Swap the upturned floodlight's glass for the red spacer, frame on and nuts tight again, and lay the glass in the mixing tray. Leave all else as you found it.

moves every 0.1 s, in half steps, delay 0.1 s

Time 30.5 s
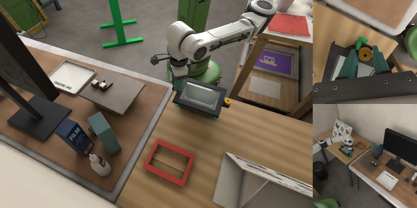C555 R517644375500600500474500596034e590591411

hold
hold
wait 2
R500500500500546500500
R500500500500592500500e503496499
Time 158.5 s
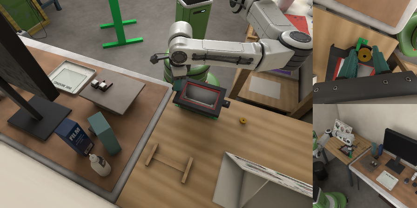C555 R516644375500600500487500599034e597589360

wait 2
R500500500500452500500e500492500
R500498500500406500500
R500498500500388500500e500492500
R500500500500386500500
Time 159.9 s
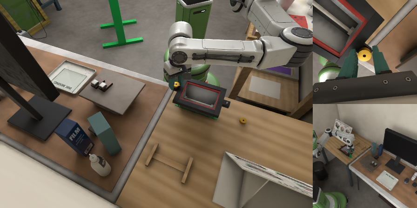C555 R516644375500600500415500447034e597586360

R500498500500386500500
R500500500500386500500
R500500500500386500500e502490501
R500500500500386500500
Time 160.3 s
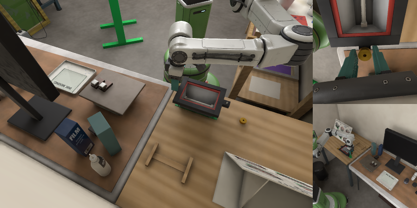C555 R516644375500600500483500402034e597584360

R500498500500386500500
R500500500500386500500e500494500
R500500500500384500500e497486501
R499498502500384500500
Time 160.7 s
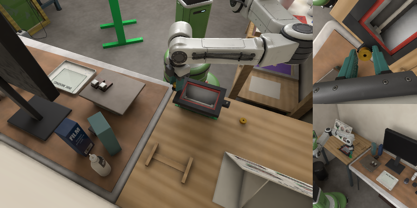C555 R516644375500600500561500421034e597583360

R499498502500386500500e502490501
R500498500500386500500
R500500500500386500500e504484501
R500500500499386502500
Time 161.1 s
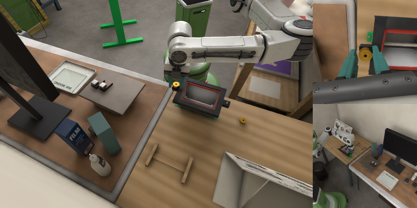C555 R516644375500600500600500493034e597580360

R500498500499386502500
R500500500500384500466e499486502
R500500500500384500500
R500500500500400500500
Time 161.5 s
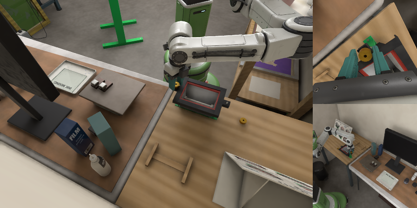C555 R516644375500600500572500569034e597577360

R502500501500478500500e502496501
R500498500500562500500
R500498500500606500500e503508499
R500498500500616500500
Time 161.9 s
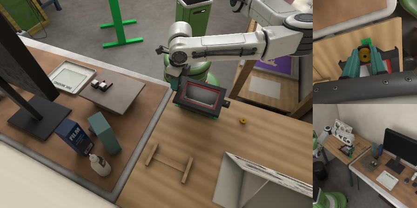C555 R516644375500600500558500582025e597577361

R500498500500616500500
R500498500500614500500e501514498
R498498499500614500500
R498498499500614500500e498506499
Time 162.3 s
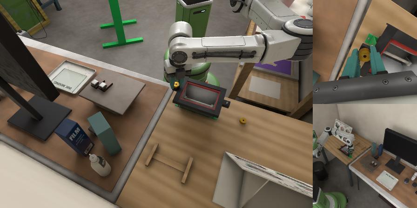C555 R516644375500600500599500512025e597580360

R498498499500614500500
R498498499500616500500e498508499
R498498499500616500500
R498498499500614500500e498508499
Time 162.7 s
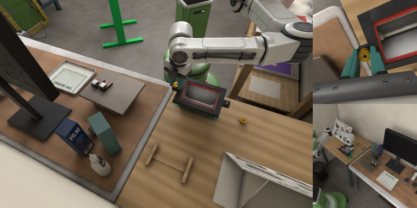C555 R517644375500600500575500434025e598582360

R498498499500614500500
R498498499500616500500e500502500
R498498499500616500500
R497498501500614500500
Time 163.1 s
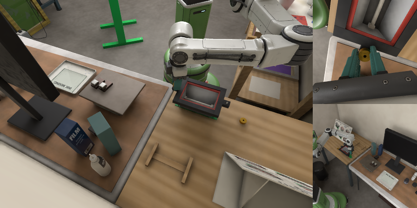C555 R517644375500600500502500400025e598584360

R497498501500614500500e498502499
R497498501500614500500
R497498501500616500500
R497498501498616499500e498504499
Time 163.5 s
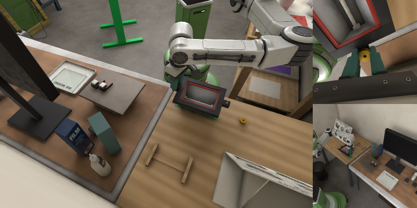C555 R517645375500600500427500431025e598585360

R497498501498614499500
R497498501500614500500e498504499
R499498502500616500500
R499498502500616500500e500500500
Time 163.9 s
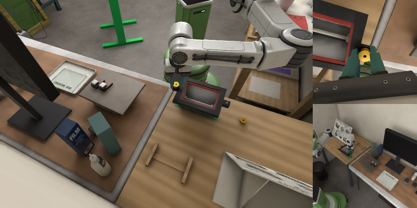C555 R516645375500600500400500508025e598587360

R499498502500614500500
R499498502500614500510e500500500
R499498502500616500509
R499498502500608500500
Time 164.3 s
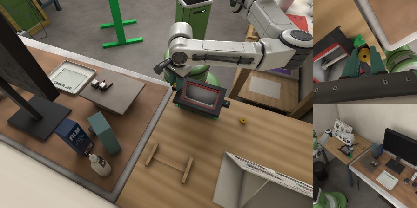C555 R516645375500600500439500579025e598588360

R500498500500568500500
R500500500500526500500
hold
hold
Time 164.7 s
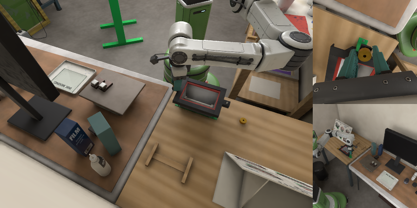C555 R516644375500600500486500599034e597589359

hold
hold
R500500500500454500500e500492500
R500500500500406500500
R500500500500386500500e502488501
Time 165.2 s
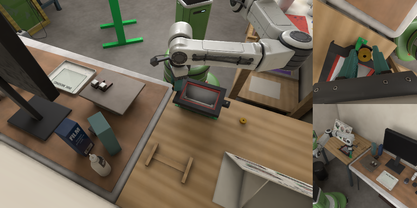C555 R516644375500600500465500594034e597589359

R500500500500386500500
R500496500498386499500
R500498500500386500500e500494500
R500500500500386500500
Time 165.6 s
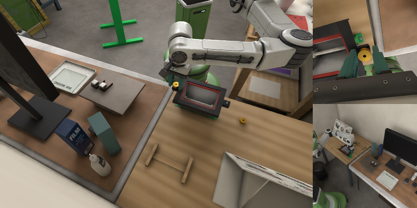C555 R516644375500600500407500537034e597587360

R500500500500384500500e500494500
R499500502500386500500
R499498502500386500500e500494500
R500500500500386500500
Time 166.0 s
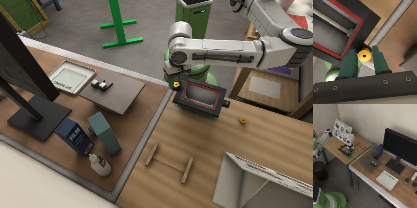C555 R516645375500600500410500456034e597586360

R500500500500386500500e502488501
R500500500500384500500
R500498500500384500500
R500498500500386500500e500494500
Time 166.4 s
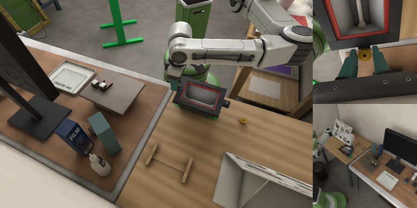C555 R516645375500600500473500404034e597585360

R502500501500386500500
R500500500500386500500e502488501
R500500500500386500500
R500498500500386500500e497490501
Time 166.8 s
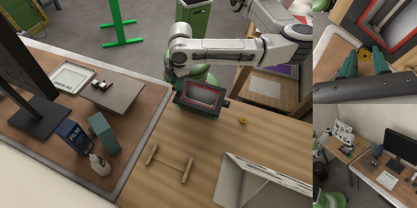C555 R516645375500600500553500415034e597583360

R499498502500384500500
R500500500500384500500e502490501
R500500500499386502500
R500500500499386502500e501484503
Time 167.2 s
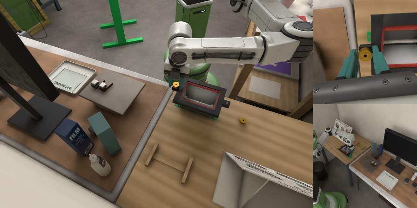C555 R516645375500600500598500482034e597581360

R500498500500386500500
R500498500500386500500e499484502
R499500502500386500466
R499500502500386500500e497488501
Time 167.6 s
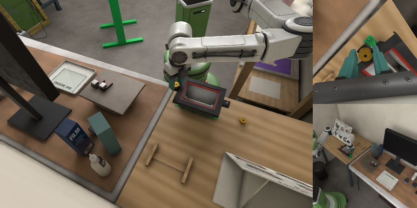C555 R516644375500600500579500561034e597579360

R500500500500400500500
R500498500500478500500
R500500500500562500500e503508499
R500500500500606500500
